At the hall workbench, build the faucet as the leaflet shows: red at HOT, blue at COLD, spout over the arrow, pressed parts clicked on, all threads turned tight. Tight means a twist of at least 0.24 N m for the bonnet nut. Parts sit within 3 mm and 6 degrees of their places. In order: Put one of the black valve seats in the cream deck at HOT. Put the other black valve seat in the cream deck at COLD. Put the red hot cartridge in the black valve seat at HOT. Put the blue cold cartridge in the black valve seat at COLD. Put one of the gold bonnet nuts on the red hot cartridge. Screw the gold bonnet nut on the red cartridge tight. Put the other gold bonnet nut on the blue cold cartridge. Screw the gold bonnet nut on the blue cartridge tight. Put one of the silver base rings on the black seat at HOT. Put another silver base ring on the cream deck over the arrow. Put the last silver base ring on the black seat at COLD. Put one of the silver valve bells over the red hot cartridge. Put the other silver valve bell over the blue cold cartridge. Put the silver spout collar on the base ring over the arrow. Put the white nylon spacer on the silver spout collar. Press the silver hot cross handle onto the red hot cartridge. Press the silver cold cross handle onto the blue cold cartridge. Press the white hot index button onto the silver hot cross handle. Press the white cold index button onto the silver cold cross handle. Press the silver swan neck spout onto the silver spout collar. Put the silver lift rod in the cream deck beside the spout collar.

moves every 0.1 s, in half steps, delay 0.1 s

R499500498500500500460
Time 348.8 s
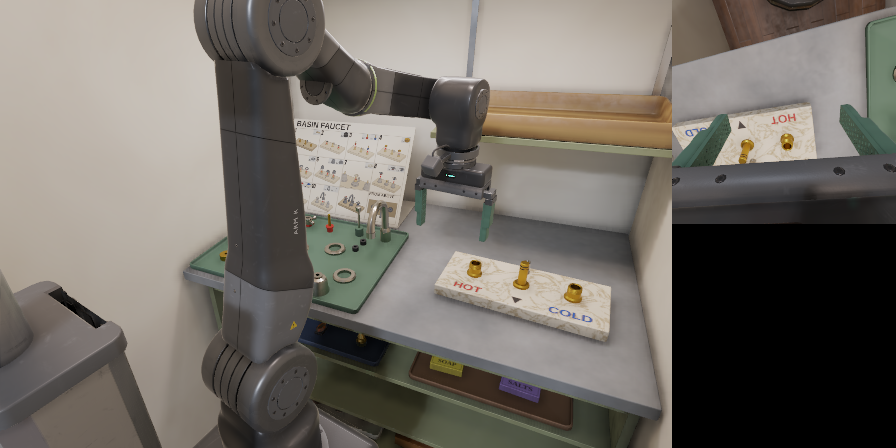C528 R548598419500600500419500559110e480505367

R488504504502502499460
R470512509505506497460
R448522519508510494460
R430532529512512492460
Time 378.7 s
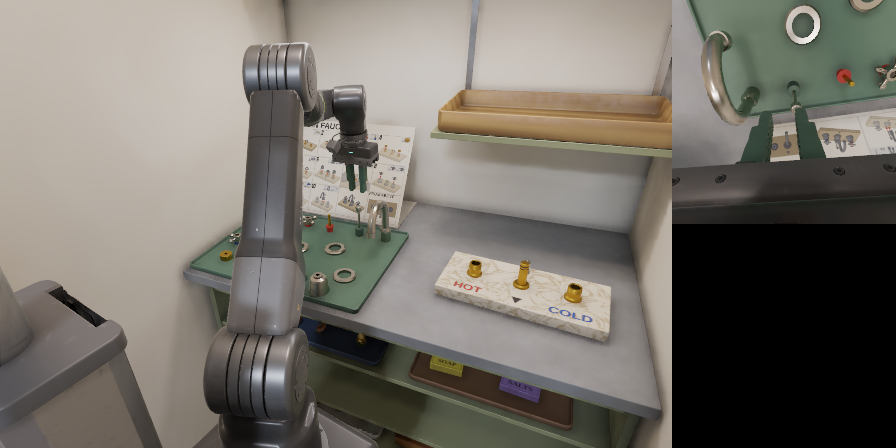C528 R504616509504600504415501552022e476529422

R426560551496500505500
R429556549496498505500
R444546539495498503500
R459532526497500502500
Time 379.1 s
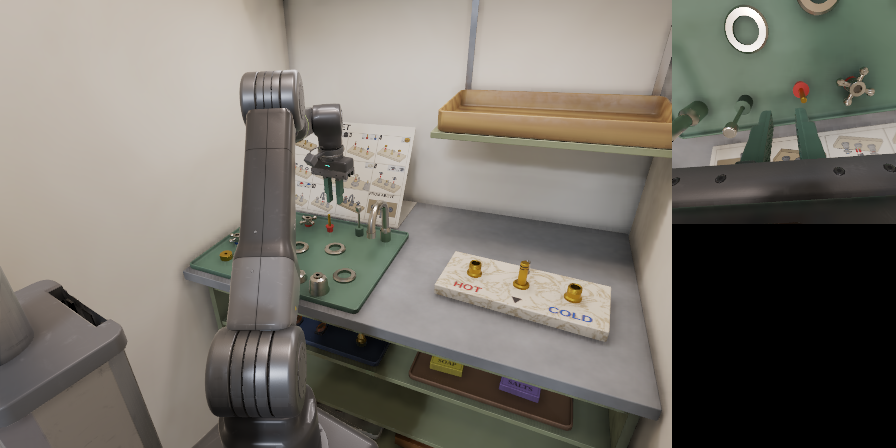C528 R490629520501600500414501551022e470540434

R479514512
R494502502
hold
hold
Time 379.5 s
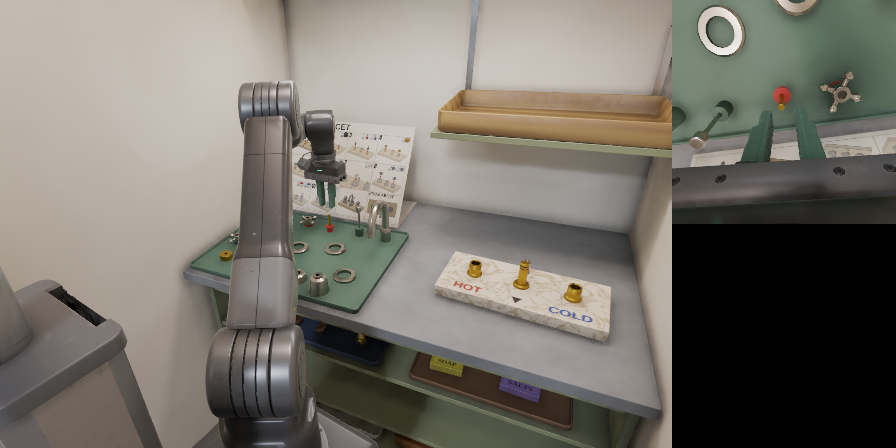C528 R487631522500600500414500552022e469542436

hold
hold
R504498495
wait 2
R501498497
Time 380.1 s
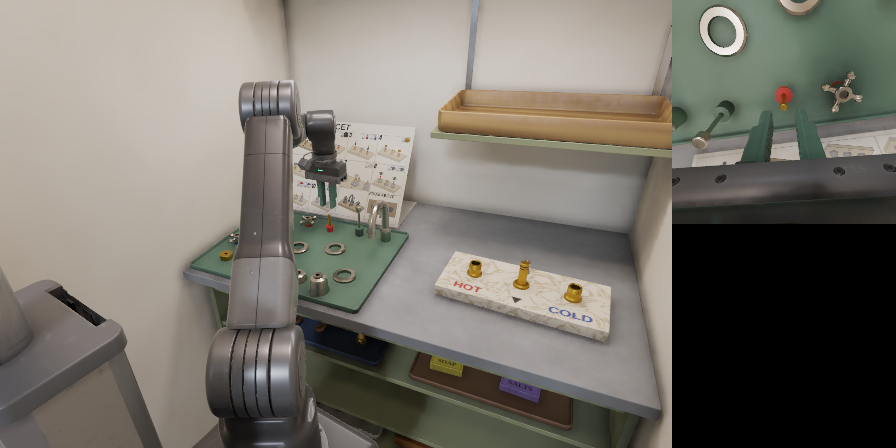C528 R487631522500600500414500552022e469542436

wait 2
R501512497
R501528497
R501542497
R501548497
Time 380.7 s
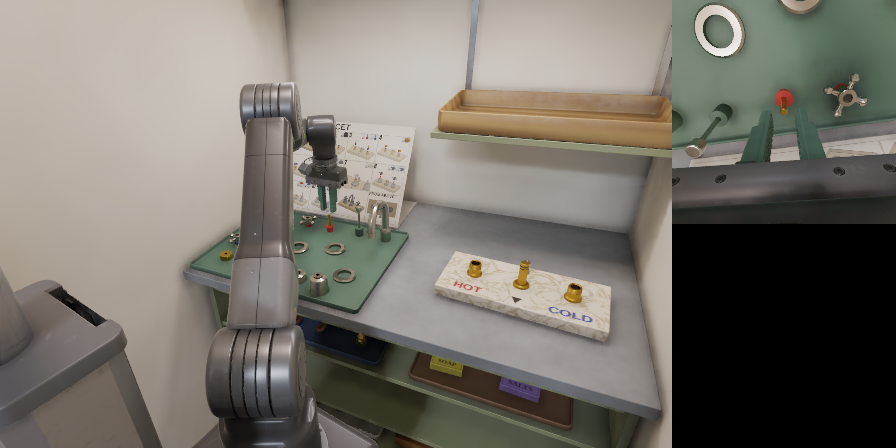C528 R487637522500600500414500552022e469544437

R501544497
R501532497
R501516497
hold
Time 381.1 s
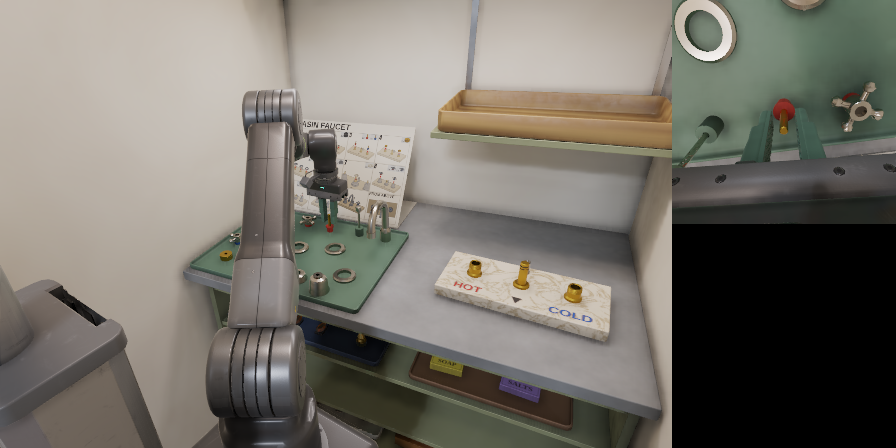C528 R488644522500600500414500552022e469547439

hold
R501498497500500500478
hold
hold
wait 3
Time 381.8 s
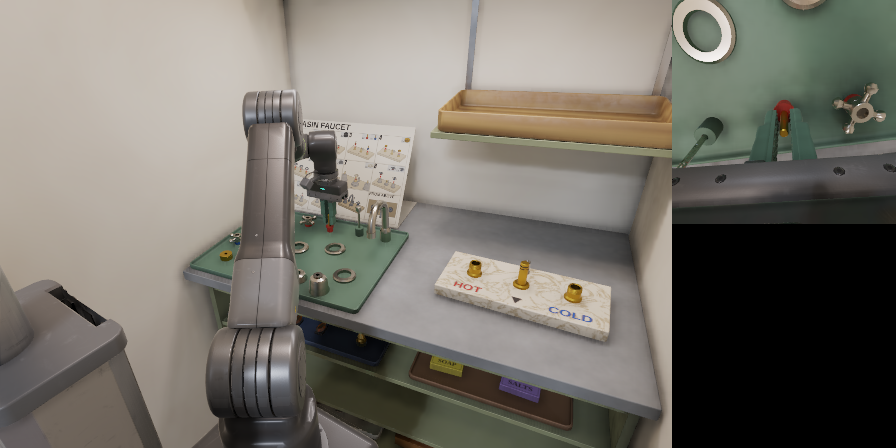C528 R488645522500600500414500552007e469547439

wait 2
R502476496
R507452493
R521428481
R534416469
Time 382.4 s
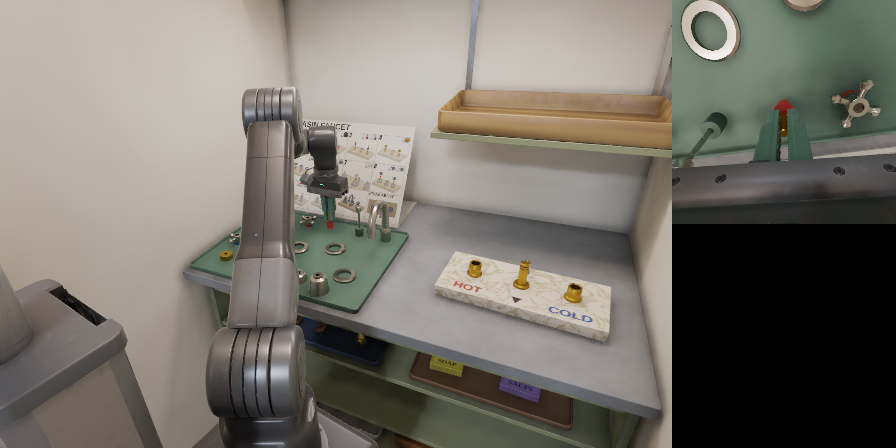C528 R489638521500600500414500552007e470542436

R547412458
R555418453
R558420450
R560424449
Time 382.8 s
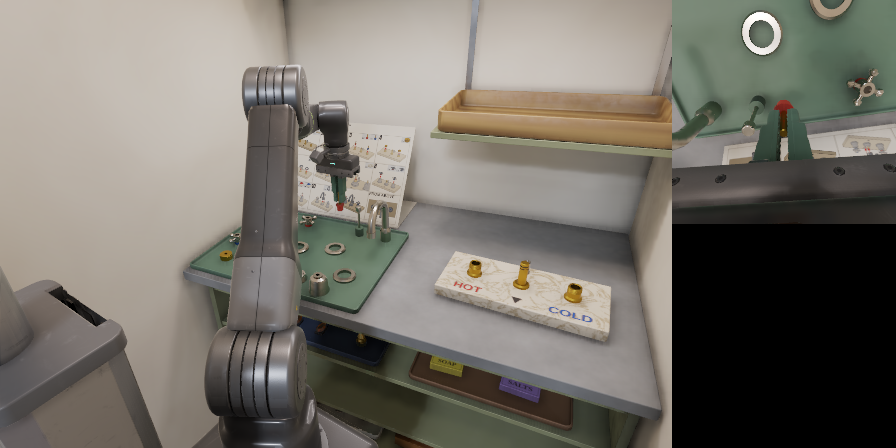C528 R499620512500600500414500552007e475532425

R563430447
R570438442
R573448437
R577460435
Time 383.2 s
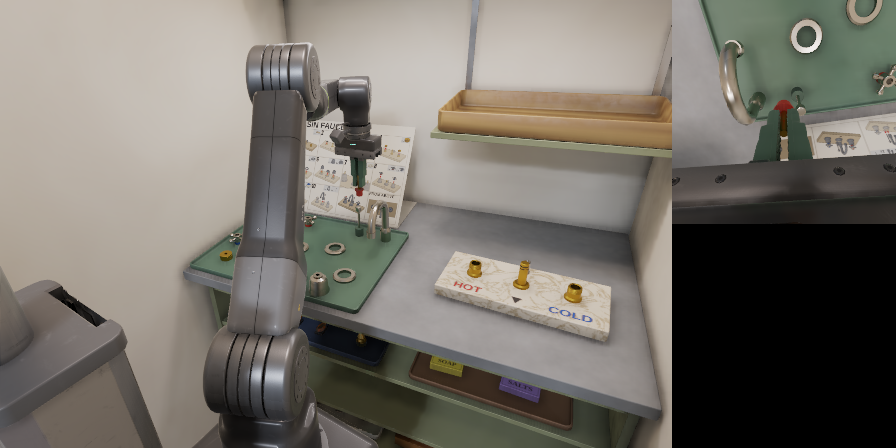C528 R513606500500600500414500552007e481524415

R580474433
R583484430
R583496430
R580504430
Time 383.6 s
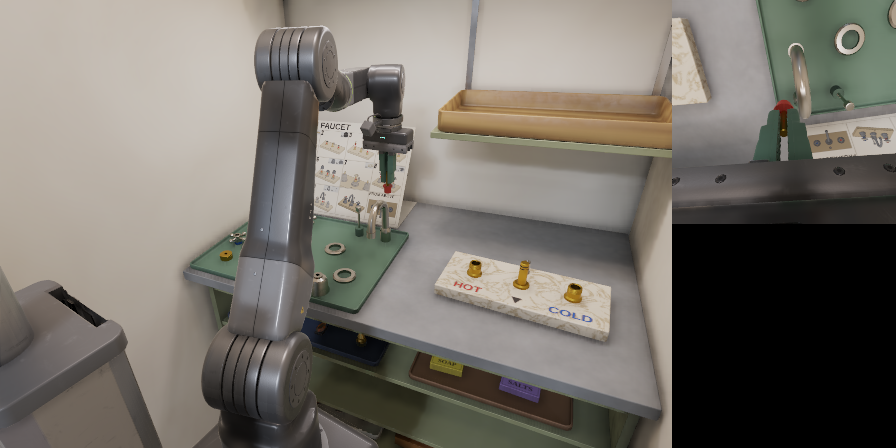C528 R531601486500600500414500552007e487519406

R580514433
R580524433
R578536434
R573544437
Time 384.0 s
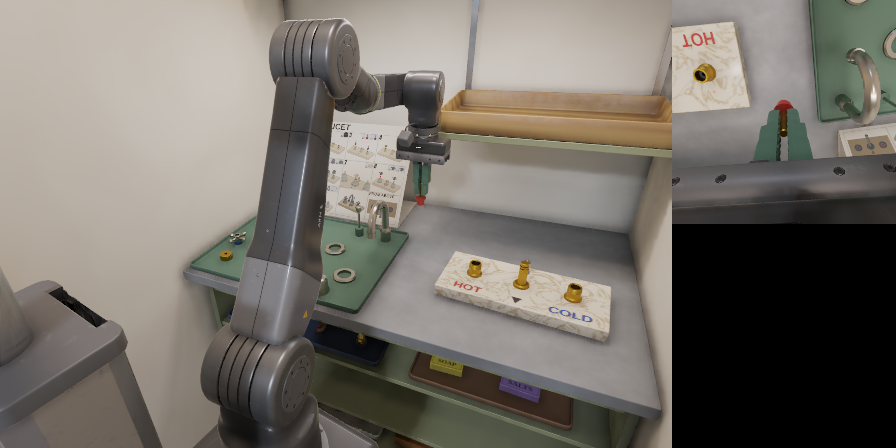C528 R549605471500600500414500552007e494519401

R570552442
R568560443
R565564443
R560560449
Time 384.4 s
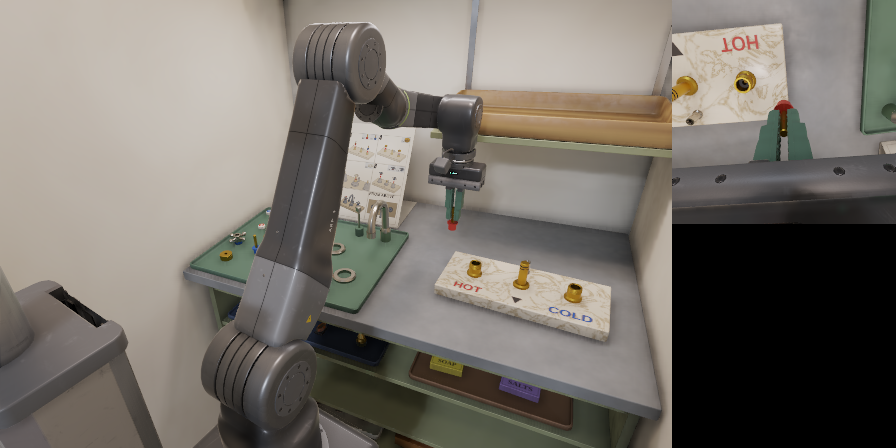C528 R564618458500600500414500552007e503521401

R543552461
R527540476
R511520488
hold
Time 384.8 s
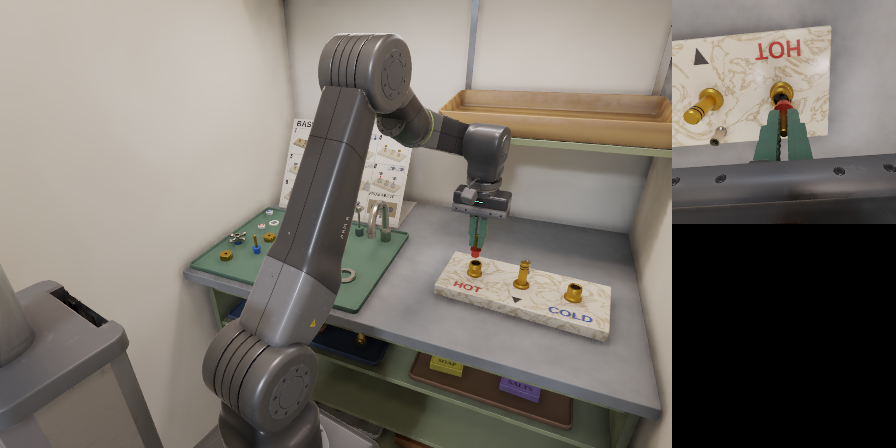C528 R573628451500600500414500552007e509524401

hold
R497498499
hold
hold
hold
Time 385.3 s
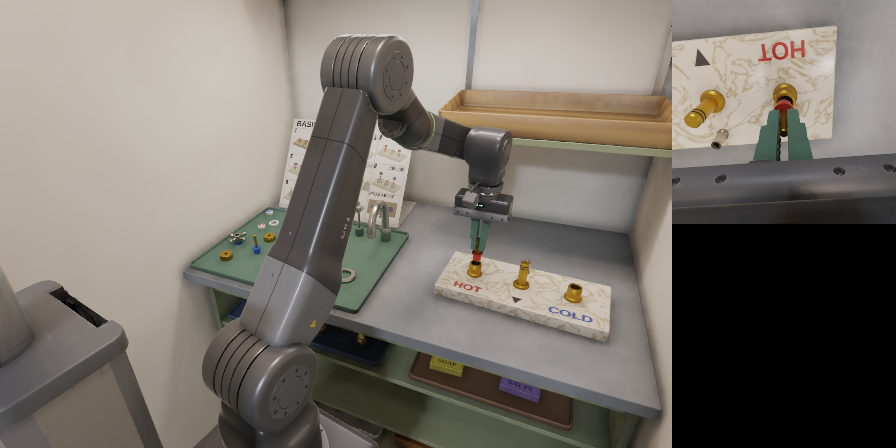C528 R573629451500600500414500552007e509524401

R496500501
hold
hold
hold
R500506500
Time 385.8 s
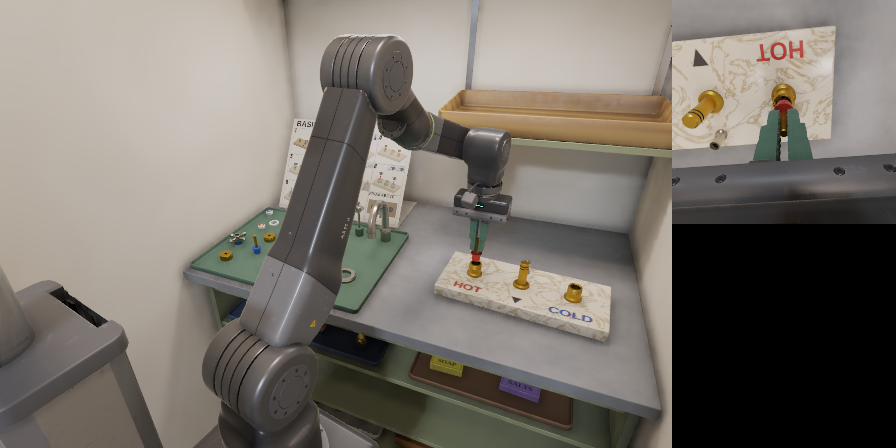C528 R572629451500600500414500552007e509524401

R500514500499500498500
R499518498
R497518499
R499518498
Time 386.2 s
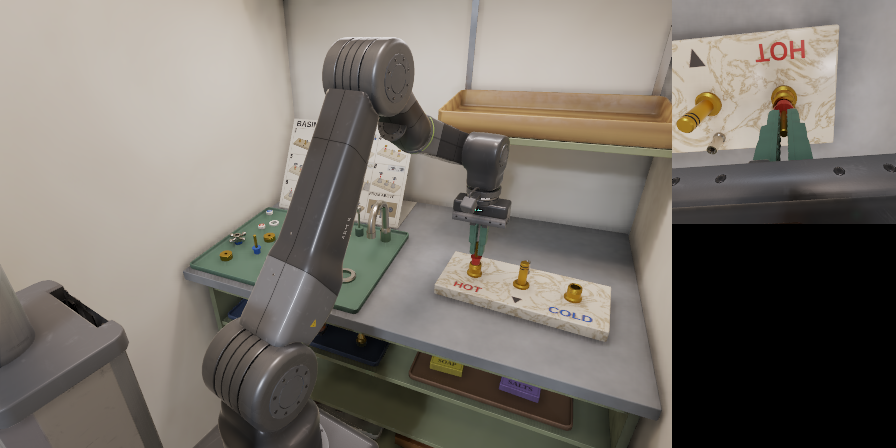C528 R572633451501600499414501552007e510525403

R499518498
R499510498
hold
hold
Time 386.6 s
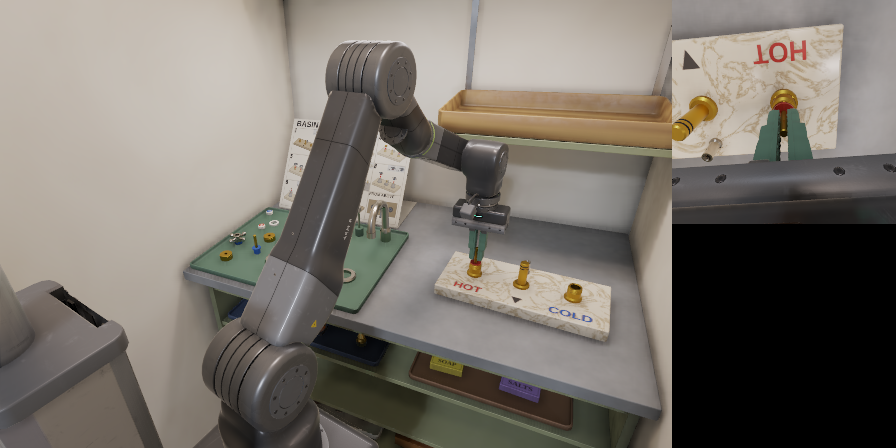C528 R572635451501600499414501552007e510526404

R499500498502500499511
hold
R499500498500500500500
hold
hold
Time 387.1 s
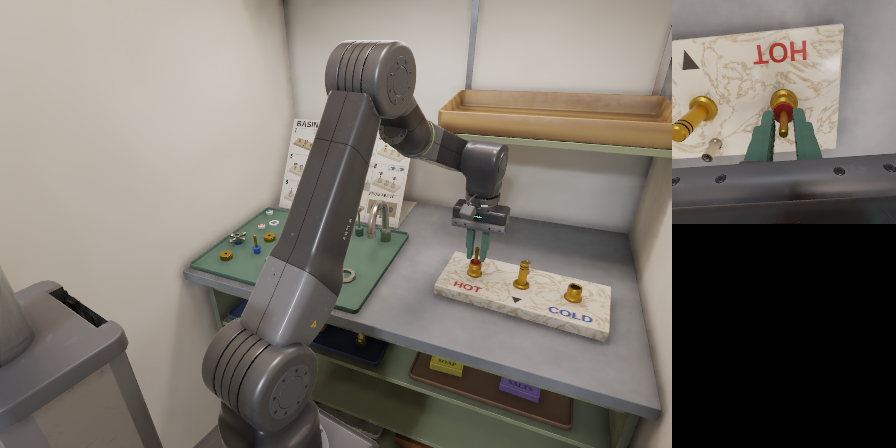C528 R572635451501600500414501552018e510526404

hold
R497474499
R494450499500500500504
R478438503
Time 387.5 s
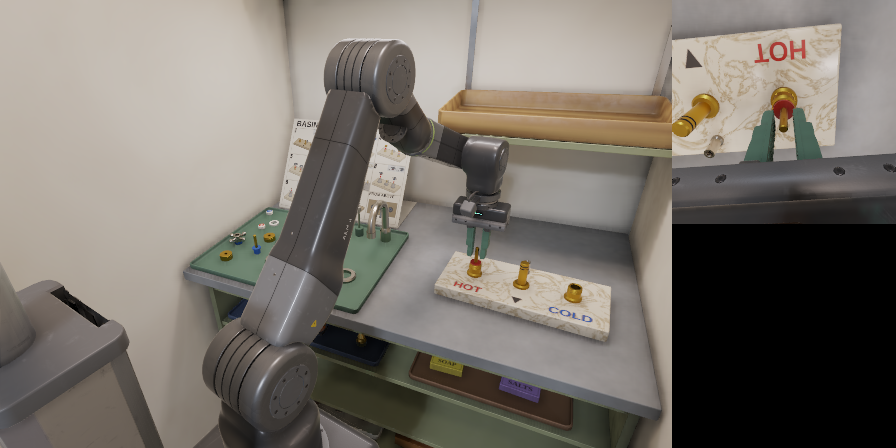C528 R572630451501600500414501552018e509524402

R459442511
R428464523
R404490530
R395504534
